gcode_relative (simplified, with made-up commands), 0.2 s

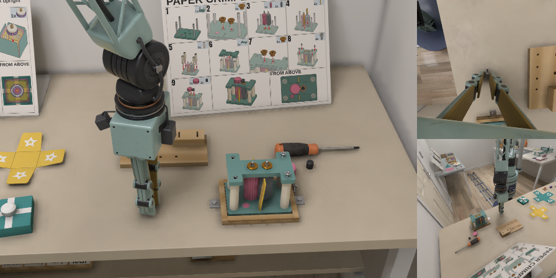R 515 -422 27, -1 1 -100, 97 -25 -1, 20. Base. Camera -322 -510 869, 77 -3 -63, -5 -100 0

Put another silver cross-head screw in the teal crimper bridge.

G91 G1 X0.2 Y-0.1 Z-3.2
